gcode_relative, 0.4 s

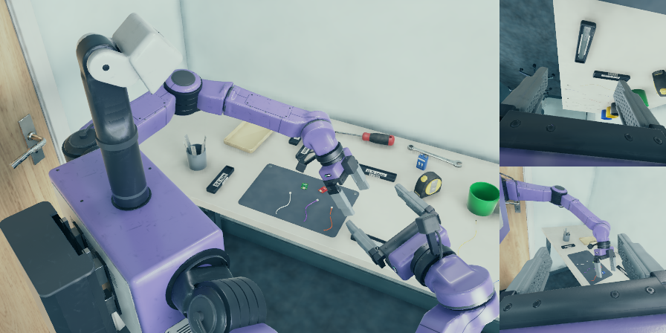R 369 -278 430, 20 98 -7, 91 -16 38, 94. L 603 -34 138, 22 -51 -83, 92 39 1, 94. Base. Camera -192 -686 1104, 45 62 -65, 79 -61 -3

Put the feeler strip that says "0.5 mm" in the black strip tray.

T2 G91 G1 X-0.9 Y2.7 Z7.9
